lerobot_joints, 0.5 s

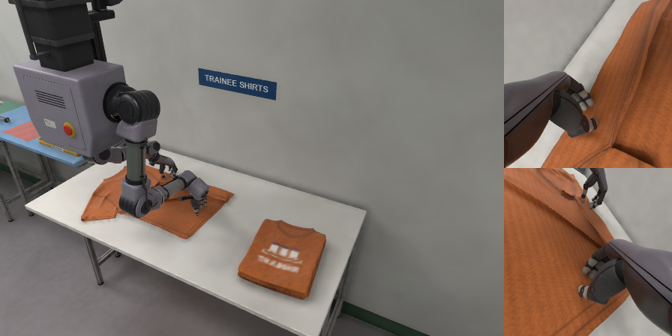R joints -13 -6 93 23 -54 -52, 355 -165 818, -1 0 -100, 76 65 -1, 23, tips 15 28 124, 22 66 126, 5 66 126, -13 67 122, -32 67 109. L joints 14 -9 61 14 -44 -40, 523 128 818, 1 0 -100, -85 53 -1, 24, tips 15 -27 124, 22 -66 125, 5 -66 125, -13 -67 122, -32 -67 110. Torso joints 643. Base. Camera -717 -993 1900, 76 38 -53, 46 -89 2
{"right_j1.pos": -13.1, "right_j2.pos": -5.5, "right_j3.pos": 93.4, "right_j4.pos": 23.1, "right_j5.pos": -54.4, "right_j6.pos": -52.0, "right_grip.pos": 24, "right_thumb_x.pos": 14.9, "right_thumb_y.pos": 27.9, "right_thumb_z.pos": 124.1, "right_index_x.pos": 22.2, "right_index_y.pos": 66.0, "right_index_z.pos": 125.6, "right_middle_x.pos": 5.0, "right_middle_y.pos": 66.0, "right_middle_z.pos": 125.5, "right_ring_x.pos": -12.5, "right_ring_y.pos": 66.8, "right_ring_z.pos": 121.8, "right_little_x.pos": -32.3, "right_little_y.pos": 67.5, "right_little_z.pos": 109.4, "left_j1.pos": 14.1, "left_j2.pos": -9.4, "left_j3.pos": 61.0, "left_j4.pos": 13.8, "left_j5.pos": -43.6, "left_j6.pos": -39.5, "left_grip.pos": 25, "left_thumb_x.pos": 15.1, "left_thumb_y.pos": -27.1, "left_thumb_z.pos": 123.7, "left_index_x.pos": 22.2, "left_index_y.pos": -66.0, "left_index_z.pos": 125.2, "left_middle_x.pos": 5.0, "left_middle_y.pos": -65.9, "left_middle_z.pos": 125.3, "left_ring_x.pos": -12.5, "left_ring_y.pos": -66.6, "left_ring_z.pos": 121.8, "left_little_x.pos": -32.3, "left_little_y.pos": -67.2, "left_little_z.pos": 109.6, "t1.pos": 642.9, "forward.pos": 0.0, "left.pos": 0.0, "turn_left.pos": 0.0}

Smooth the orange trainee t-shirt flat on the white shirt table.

{"right_j1.pos": -15.0, "right_j2.pos": -4.5, "right_j3.pos": 94.8, "right_j4.pos": 24.3, "right_j5.pos": -54.1, "right_j6.pos": -52.3, "right_grip.pos": 24, "right_thumb_x.pos": 15.1, "right_thumb_y.pos": 28.3, "right_thumb_z.pos": 124.1, "right_index_x.pos": 22.1, "right_index_y.pos": 66.0, "right_index_z.pos": 125.6, "right_middle_x.pos": 5.0, "right_middle_y.pos": 66.0, "right_middle_z.pos": 125.5, "right_ring_x.pos": -12.4, "right_ring_y.pos": 66.0, "right_ring_z.pos": 121.8, "right_little_x.pos": -32.0, "right_little_y.pos": 66.8, "right_little_z.pos": 109.4, "left_j1.pos": 14.0, "left_j2.pos": -9.4, "left_j3.pos": 60.7, "left_j4.pos": 13.8, "left_j5.pos": -43.3, "left_j6.pos": -39.6, "left_grip.pos": 12, "left_thumb_x.pos": 15.7, "left_thumb_y.pos": -35.3, "left_thumb_z.pos": 122.4, "left_index_x.pos": 22.2, "left_index_y.pos": -61.4, "left_index_z.pos": 124.2, "left_middle_x.pos": 5.0, "left_middle_y.pos": -63.4, "left_middle_z.pos": 124.4, "left_ring_x.pos": -11.5, "left_ring_y.pos": -60.6, "left_ring_z.pos": 121.8, "left_little_x.pos": -31.3, "left_little_y.pos": -61.2, "left_little_z.pos": 109.6, "t1.pos": 642.8, "forward.pos": -0.1, "left.pos": 0.0, "turn_left.pos": 0.0}
